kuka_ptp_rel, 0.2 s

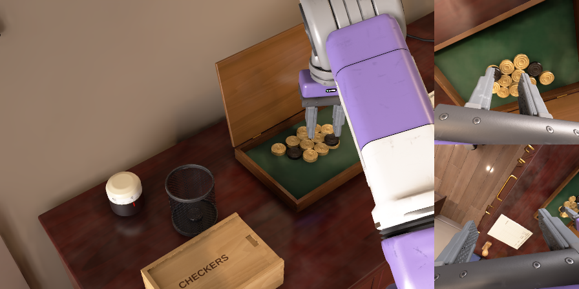R joints -34 32 0 85 -17 76 41, 429 31 326, 0 0 -100, 0 100 0, 94. L joints 10 53 -3 74 -22 52 14, 556 285 68, -1 0 -100, -21 98 0, 38. Torso joints 254. Camera -208 317 743, 71 16 -68, 16 -98 -6

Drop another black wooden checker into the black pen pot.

L: PTP_REL {A1 -0.82, A2 3.27, A3 0.05, A4 -3.37, A5 0.11, A6 0.41, A7 0.81}
